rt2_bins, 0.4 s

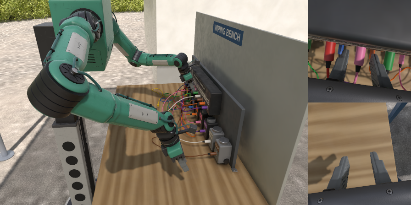R 430 -454 174, 42 0 -91, 0 -100 0, 36. L 610 196 208, 42 0 -91, 0 -100 0, 35. Base. Camera 280 -1105 755, 6 90 -44, 100 -7 -2

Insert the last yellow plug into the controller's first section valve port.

0 128 128 128 128 128 128 171 114 129 146 128 126 126 240 128 128 128
